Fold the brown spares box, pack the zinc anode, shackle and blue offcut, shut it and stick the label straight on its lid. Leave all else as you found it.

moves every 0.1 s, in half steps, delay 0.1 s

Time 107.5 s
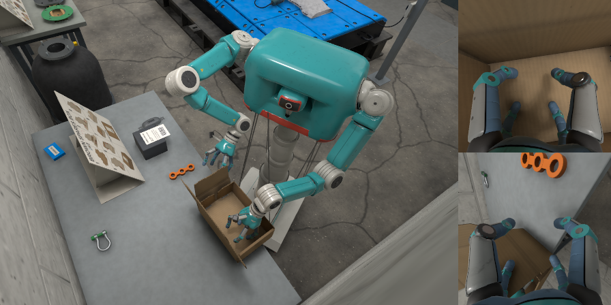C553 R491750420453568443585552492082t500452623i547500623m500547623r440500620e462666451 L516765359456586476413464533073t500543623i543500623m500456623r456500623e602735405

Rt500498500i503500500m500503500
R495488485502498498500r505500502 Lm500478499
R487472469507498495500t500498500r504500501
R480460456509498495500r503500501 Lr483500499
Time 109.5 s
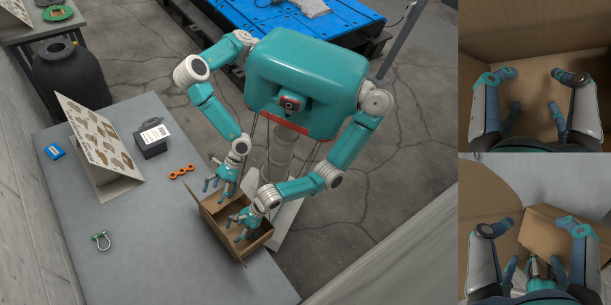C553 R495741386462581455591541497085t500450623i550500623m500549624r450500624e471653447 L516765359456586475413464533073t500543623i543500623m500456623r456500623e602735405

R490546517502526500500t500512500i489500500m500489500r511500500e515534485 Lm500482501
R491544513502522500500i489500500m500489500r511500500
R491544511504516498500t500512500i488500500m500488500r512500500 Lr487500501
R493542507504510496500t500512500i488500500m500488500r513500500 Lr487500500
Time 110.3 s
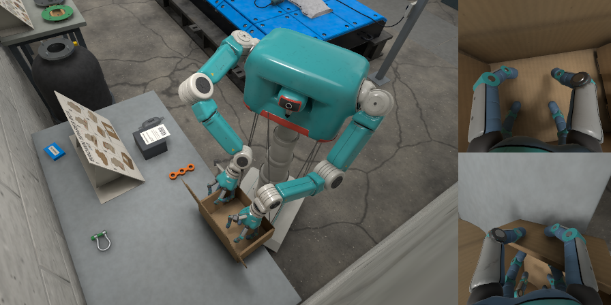C553 R495759391457584467590538480044t500473623i529500623m500530623r472500623e474667443 L516765359456586476413464533073t500543623i543500623m500456623r456500624e602735405

R502510500t500511496i484500495m500484495r517500494 Lr488500500
Rt500516493i479500491m500479491r522500490
Rt500511496i485500494m500484494r514500495
Rt500519490i474500485m500472485r521500488
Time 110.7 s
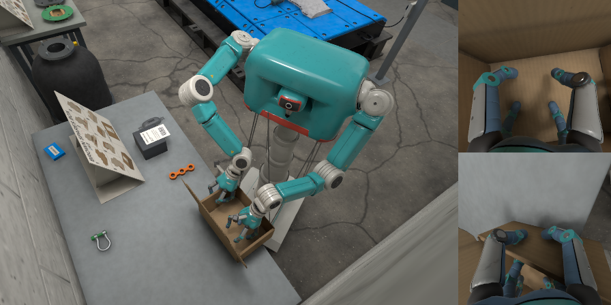C553 R495761391459586468591536480035t500477622i523500622m500526622r482500620e474670443 L516765359456586475413464533073t500543623i543500623m500456623r456500623e602735405

Rt500527483i464500474m500461473r532500477 Lm500484500
Rt500528482i463500473m500461472r532500475 Lr489500500
Ri464500472m500467476
Rt500523485i467500475m500479485r524500481
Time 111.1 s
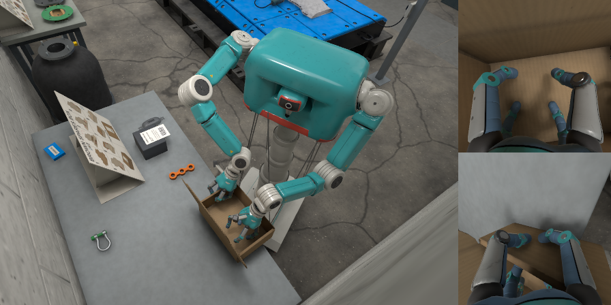C553 R494762392459585469591537480011t500484619i517500619m500508614r492500616e474670443 L516765359456586475412465533073t500543623i543500623m500456623r456500623e602735405

hold
Lt500499499i499500500m500487500r491500500
L506520499502498500500t500495500i495500501m500501501r502500501
R504498496 L502498498502494500500i495500500m500504500r504500500
L498476498502494500500t500495500i495500500m500505500r505500500
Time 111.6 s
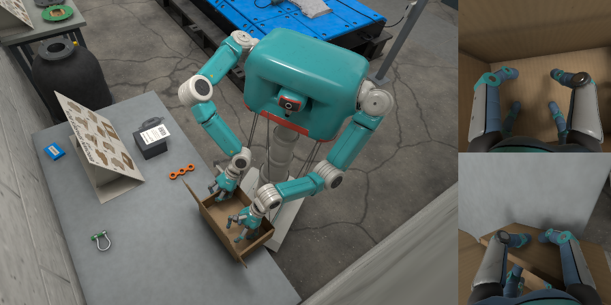C553 R494761391459586469591537481011t500484620i517500620m500508615r492500617e474669443 L517765358457587475411465531068t500539623i540500623m500457623r457500623e602735405

R500498500 L490454497500494502500t500495500i495500500m500505500r505500500
Rt500521487i470500478m500481487r522500483 L488448503498502504500t500495500i495500500m500505500r505500500
Rt500517490i474500483m500486491r517500488 L485454511495518506500t500495500i495500500m500505500r505500500
Rt500516491i476500485m500488493r515500490 L483458514493536509500t500495500i495500500m500505500r505500500
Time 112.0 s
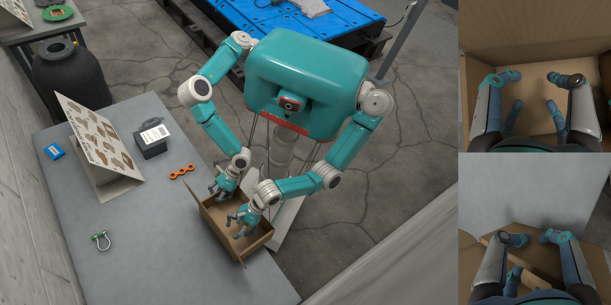C553 R494761391459586469591536480011t500484620i517500620m500509616r492500617e474669443 L514757359455586475412464532058t500534623i535500623m500462623r462500623e599733405

R500500502 L480464520489550513500t500495500i495500500m500505500r505500500e516492477
Rm500487492 L478466524487556513500t500495500i495500500m500505500r505500500
Rt500519489i473500481m500483489r519500486 L475468526489558513500t500495500i495500500m500505500r505500500
Rt500521486i469500477m500480485r522500482 L475468526488560515500t500495500i495500500m500505500r505500500
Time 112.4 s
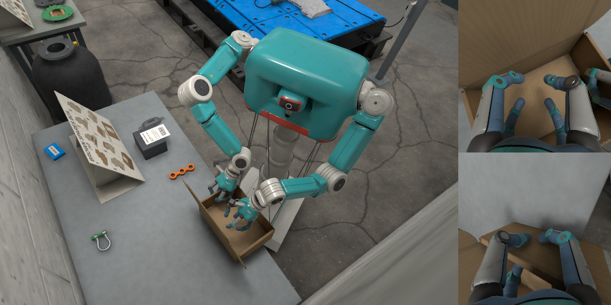C553 R494761391459585468591537480012t500484620i517500620m500509616r492500617e474669444 L509749363441580488434462565047t500528623i529500623m500468623r467500623e602731400

Rt500524483i467500473m500477482r525500478 L476468524488560515500t500495500i495500500m500505500r505500500
L476468524489560513500t500495500i495500500m500505500r505500500
L474468524489558513500t500495500i495500500m500505500r505500500
L474474524489556513500t500495500i495500500m500505500r505500500
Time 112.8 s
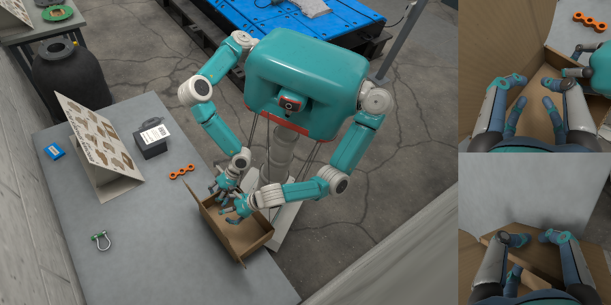C553 R494761391459585468591536480011t500484620i517500620m500509616r492500617e474669443 L503742369433573511474464590035t500522623i524500623m500473623r473500623e601727395

L472480523489554513500t500495500i495500500m500505500r505500500
L461488526493538509500t500495500i495500500m500506500r505500500
L453500532498516504500t500495500i495500500m500506500r505500500
L447510533t500495500i495500500m500506500r505500500
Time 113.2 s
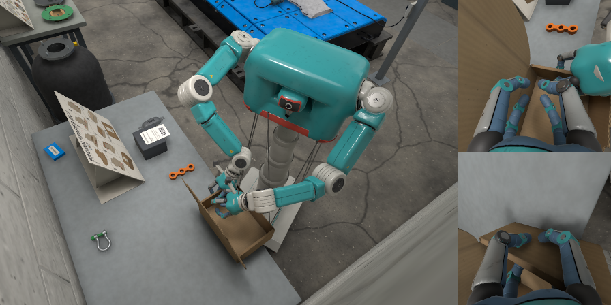C553 R494761391459586468591537480011t500484620i517500620m500509616r492500617e474669443 L495739375434569528508469595023t500516623i518500623m500479623r478500623e595720392

L447516531t500495500i495500500m500506500r505500500
L449518531t500495500i495500500m500506500r505500500
L451516529t500495500i494500500m500506500r505500500
L466512521t500495500i494500500m500506500r506500500
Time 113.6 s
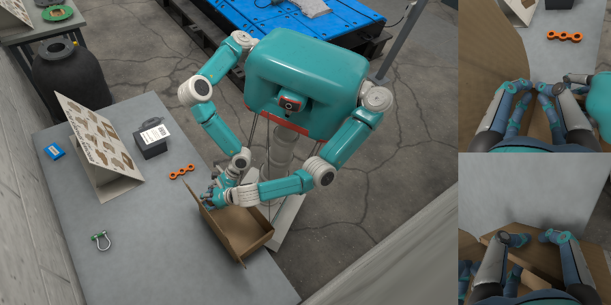C553 R494761391459586468591536480012t500484620i517500620m500509616r492500617e474669444 L484743382434570529508469595011t500510623i513500624m500486624r484500623e585715396

L487504509t500495500i494500500m500506500r506500500
L498498502t500495500i494500500m500506500r506500500
Li493500499m500507499r506500499
Lm500506499r506500499
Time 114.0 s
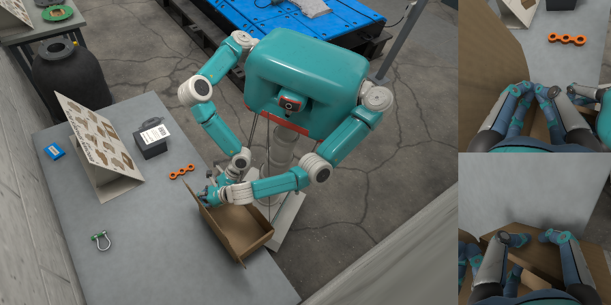C553 R494761391459586468591537480012t500484620i517500620m500509616r492500617e474669444 L480744383434570528508469595000t500505624i509500625m500492624r489500624e582713398

L502504504m500505499r507500499
L505518511500502500500t500496498i493500497m500505498r504500498
L505526511t500494497i490500495m500507496r507500496
L503526506500502500500r506500496
